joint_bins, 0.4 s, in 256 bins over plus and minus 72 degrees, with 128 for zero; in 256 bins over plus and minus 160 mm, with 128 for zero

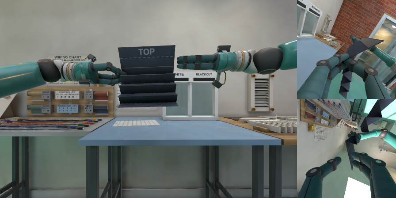R joints 94 85 -67 101 16 39 -31, 561 -113 1104, 21 98 6, -92 22 -33, 25, tips 0 -22 146, 12 20 147, -12 21 147. L joints 69 53 -15 90 -49 60 -122, 579 90 1065, 11 -99 -3, -90 -11 42, 0, tips 0 2 143, 12 -2 145, -12 -1 145. Torso joints 385. Base. Head 0 0. Camera 185 0 981, 100 0 0, 0 -100 0

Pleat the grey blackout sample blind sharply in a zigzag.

117 125 141 138 137 111 103 22 128 133 128 128 123 128 128 123 128 128 128 128 128 128 128 128 0 128 128 128 128 128 128 128 128 128 128 128 128 128 128 128
